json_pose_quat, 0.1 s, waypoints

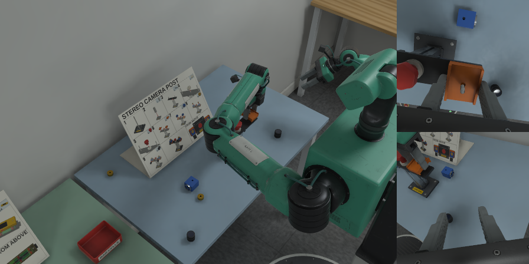R 472 -445 257, 59 45 -67, 61 -79 0, 48. L 572 -209 185, 5 1 -100, 0 -100 -1, 48. Base. Camera -154 943 1444, 46 -53 -71, -75 -66 0
{"right": {"position": [0.472, -0.445, 0.257], "rotation": [0.131, -0.864, -0.294, -0.386], "gripper": 0.048}, "left": {"position": [0.572, -0.209, 0.185], "rotation": [0.003, -1.000, -0.001, -0.027], "gripper": 0.048}, "base": [0.000, 0.000, 0.000]}

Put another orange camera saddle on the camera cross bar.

{"left": {"position": [0.572, -0.208, 0.173], "rotation": [0.002, -1.000, -0.002, -0.028], "gripper": 0.038}}
